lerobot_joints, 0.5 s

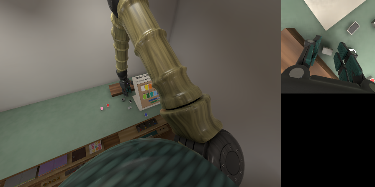R joints 126 2 -4 103 -3 -29 152, 711 -285 49, -10 -5 -99, -46 89 0, 44. Torso joints 659. Base. Head -33 48. Camera 117 -43 726, 56 -37 -74, -55 -83 0
{"j1.pos": 126.3, "j2.pos": 2.3, "j3.pos": -3.8, "j4.pos": 102.8, "j5.pos": -3.5, "j6.pos": -29.0, "j7.pos": 151.5, "grip.pos": 39, "t1.pos": 658.9, "forward.pos": 0.0, "left.pos": 0.0, "turn_left.pos": 0.0, "pan.pos": -33.5, "tilt.pos": 47.6}

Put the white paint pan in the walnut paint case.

{"j1.pos": 125.9, "j2.pos": 2.4, "j3.pos": -3.7, "j4.pos": 102.6, "j5.pos": -3.3, "j6.pos": -28.7, "j7.pos": 151.3, "grip.pos": 39, "t1.pos": 659.2, "forward.pos": -0.1, "left.pos": 0.0, "turn_left.pos": 0.0, "pan.pos": -33.4, "tilt.pos": 47.6}
